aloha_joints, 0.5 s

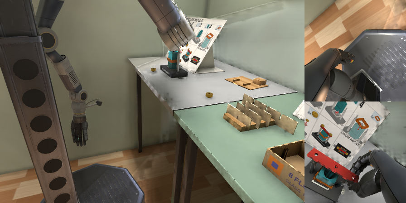R joints 0 45 -56 86 4 -95 69, 522 22 962, 2 6 -100, 97 -24 0, 16, tips 16 30 124, 24 62 125, 7 61 125, -10 42 56, -22 41 51. L joints 12 -21 5 39 16 -29 53, 42 153 495, -16 -71 -69, 2 -70 72, 96, tips 15 12 123, 21 -106 124, 4 -106 125, -13 -107 122, -28 -104 102. Torso joints 652. Base. Camera -111 -699 1109, 50 75 -43, 84 -55 1
[0.208, -0.369, 0.085, 0.681, 0.279, -0.505, 0.932, 1.00, 0.015, 0.012, 0.123, 0.021, -0.106, 0.124, 0.004, -0.106, 0.125, -0.013, -0.107, 0.122, -0.028, -0.104, 0.102, 0.007, 0.781, -0.985, 1.504, 0.064, -1.653, 1.207, 0.17, 0.016, 0.030, 0.124, 0.024, 0.062, 0.125, 0.007, 0.061, 0.125, -0.010, 0.042, 0.056, -0.022, 0.041, 0.051, 0.652, 0.000, 0.000, 0.000]

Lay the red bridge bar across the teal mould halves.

[0.208, -0.369, 0.085, 0.681, 0.279, -0.505, 0.932, 1.00, 0.015, 0.012, 0.123, 0.021, -0.106, 0.124, 0.004, -0.106, 0.125, -0.013, -0.107, 0.122, -0.028, -0.104, 0.102, 0.014, 0.754, -1.001, 1.493, 0.041, -1.615, 1.210, 0.01, 0.017, 0.054, 0.115, 0.021, 0.048, 0.120, 0.006, 0.050, 0.120, -0.010, 0.042, 0.056, -0.021, 0.041, 0.051, 0.652, 0.000, 0.000, 0.000]
